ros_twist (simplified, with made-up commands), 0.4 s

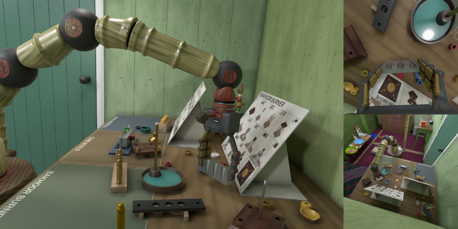R 794 -12 64, 0 0 -100, -60 80 0, 99. Base. Camera 658 -678 374, -2 97 -22, 100 3 6

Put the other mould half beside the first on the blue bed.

twist: {linear: {x: -0.067, y: 0.105, z: 0.075}, angular: {x: 0.00, y: 0.00, z: 0.70}}
gripper: {position: 0.088}
cmd_vel: {linear: {x: 0.000, y: 0.000}, angular: {z: 0.000}}
